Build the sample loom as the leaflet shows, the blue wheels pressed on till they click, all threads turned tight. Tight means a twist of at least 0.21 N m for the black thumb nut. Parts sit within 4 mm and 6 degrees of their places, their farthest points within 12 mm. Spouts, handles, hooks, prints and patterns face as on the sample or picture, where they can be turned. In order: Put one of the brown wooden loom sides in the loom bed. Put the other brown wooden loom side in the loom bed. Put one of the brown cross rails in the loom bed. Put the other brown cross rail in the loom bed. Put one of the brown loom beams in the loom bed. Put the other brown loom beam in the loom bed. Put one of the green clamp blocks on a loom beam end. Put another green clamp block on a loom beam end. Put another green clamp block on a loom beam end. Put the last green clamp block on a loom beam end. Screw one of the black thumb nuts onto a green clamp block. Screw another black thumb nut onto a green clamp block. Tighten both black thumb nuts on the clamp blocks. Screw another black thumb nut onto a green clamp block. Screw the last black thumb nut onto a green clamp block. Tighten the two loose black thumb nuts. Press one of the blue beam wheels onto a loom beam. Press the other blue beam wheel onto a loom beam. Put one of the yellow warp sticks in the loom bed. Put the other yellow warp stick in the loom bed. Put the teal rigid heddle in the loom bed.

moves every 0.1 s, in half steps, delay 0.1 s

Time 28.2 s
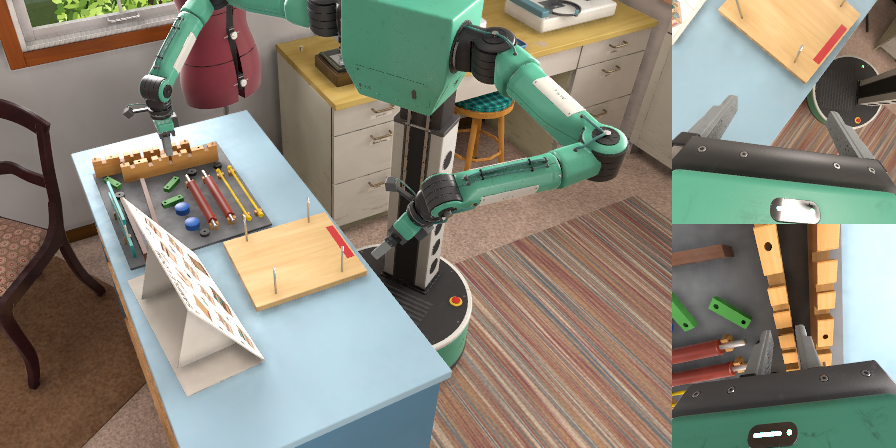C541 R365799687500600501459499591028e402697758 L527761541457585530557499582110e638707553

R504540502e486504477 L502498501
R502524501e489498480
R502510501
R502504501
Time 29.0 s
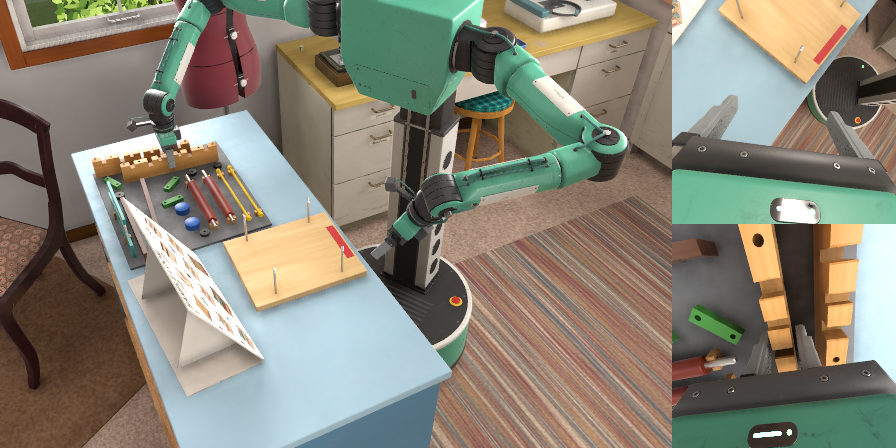C541 R365809687500600500459499591028e399698753 L527761541457585530557499582110e638706553

R504496502500500500500
hold
R503494499
R503480499
R506460496
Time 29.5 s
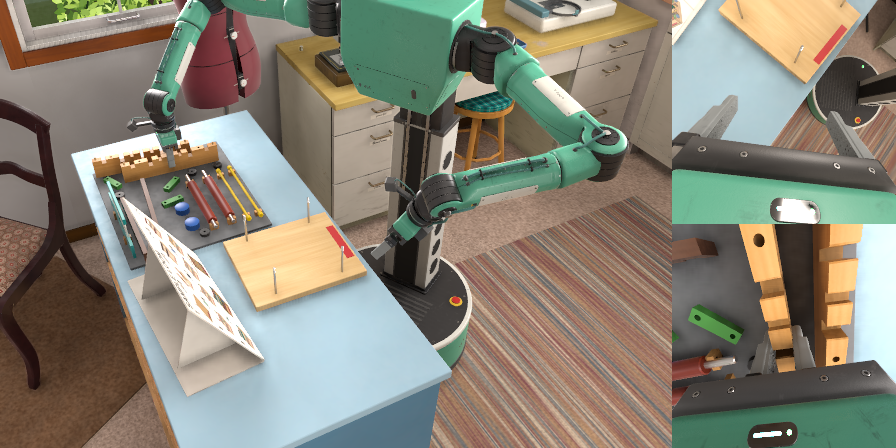C541 R365809687499600500459499591020e400698753 L526761541457585530557499582110e638706553

R518434484
R530414470
R545416450
R560432436
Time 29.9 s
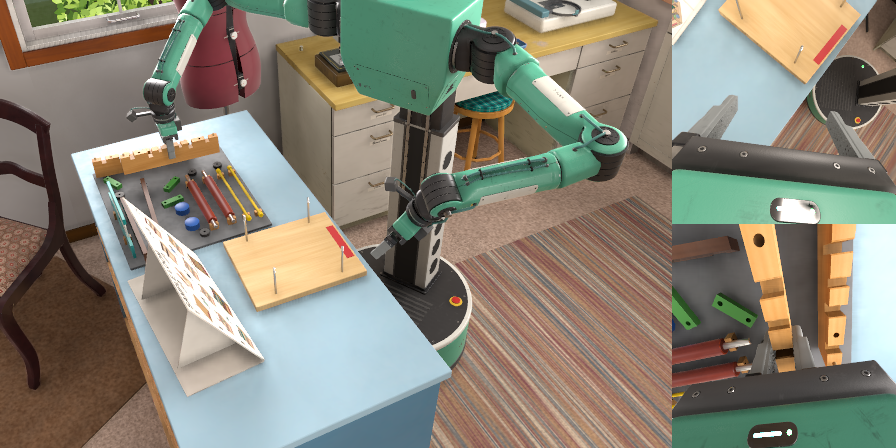C541 R368797683499600500459499591020e402697758 L526761541457585530557499582110e638706553

R567448424
R571460421
R575470421
R576476419e471492431
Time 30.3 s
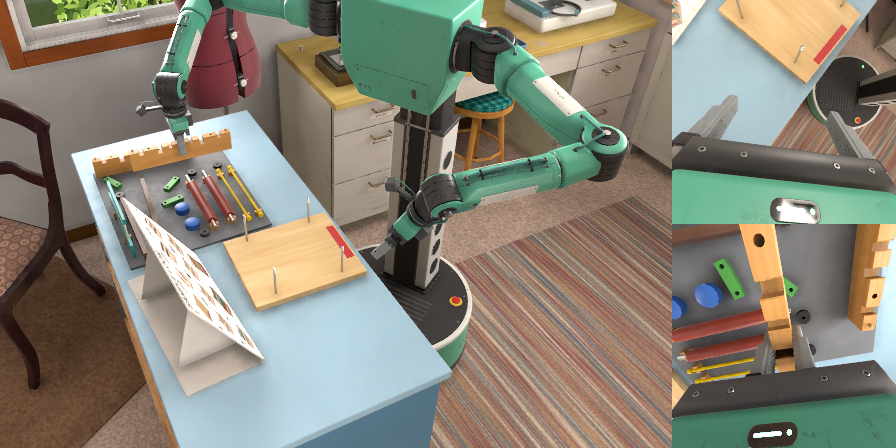C541 R381785668499600500460499591020e399696753 L527761541457585530557499582110e638706553

R576480419e469492419
R577482418e472492414
R577486418e476494409
R577488418500498500500
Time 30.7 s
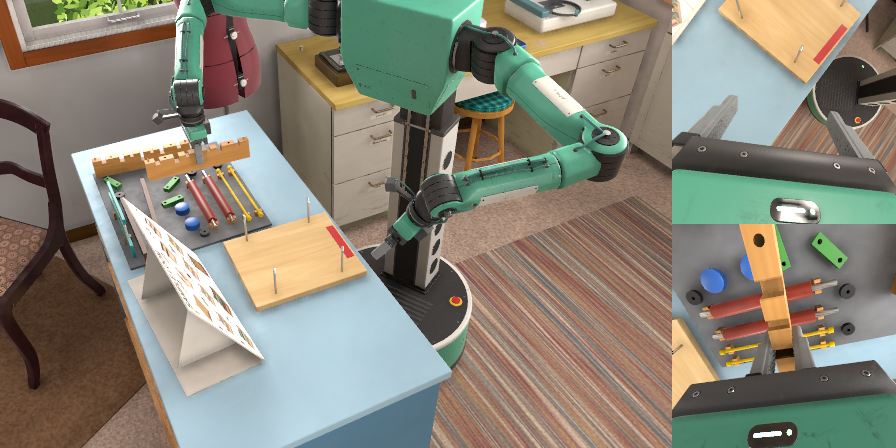C541 R397781650499600500460499592020e393695737 L527761541457585530557499582110e638707553

R576490419
R576488419
R574488419e493498395
R574488419e501496392
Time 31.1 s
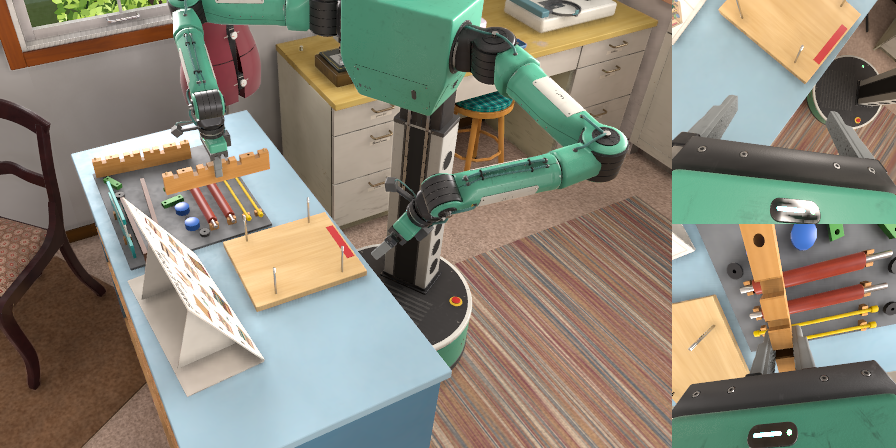C541 R413779631499600501459499591020e390694716 L527761541457585530557499582110e638706553

R576488419e508498390
R576488419e512502390
R576490419e520502391
R576488419498498499500e526502394
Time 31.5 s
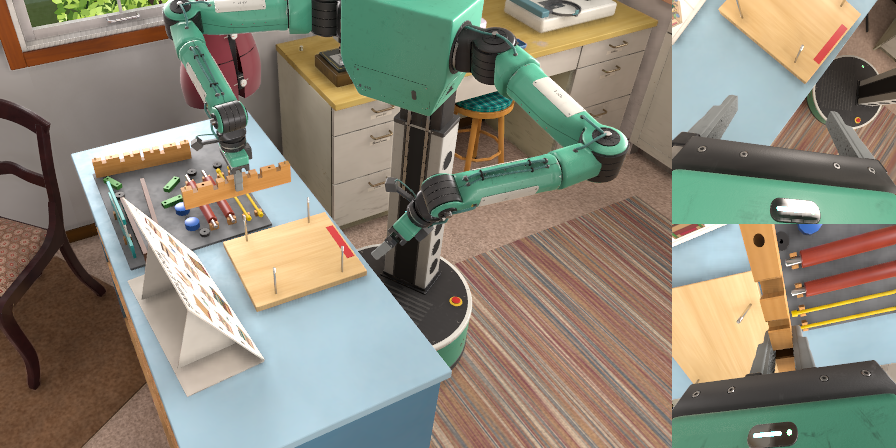C541 R429777613499600500459499591020e391694693 L527761541457585530557499582110e638706553

R574488419e532502394
R574488419e538500397
R574490419
R573490420
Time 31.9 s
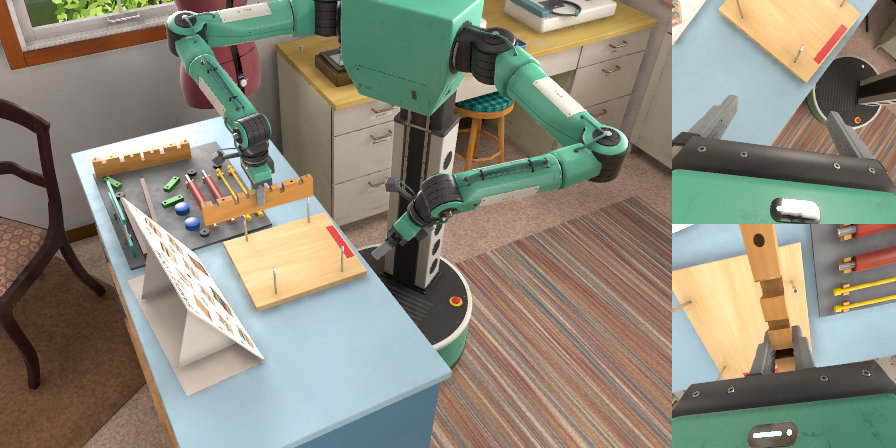C541 R445776595499600500458499591020e398694670 L527761541457585530557499582110e638706553

R573492420
R573494420e564510408
R573500420e568510412
R573504420e573512416
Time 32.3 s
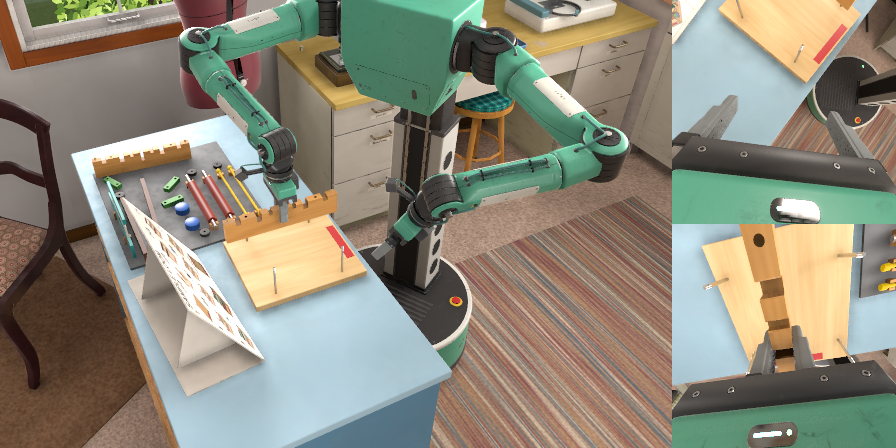C541 R462775577499600500458499591020e410696650 L527761541457585530557499582110e638706553

R565512430e570520428
R553516442498498499500e561522444
R532520466e541518465
R514522488
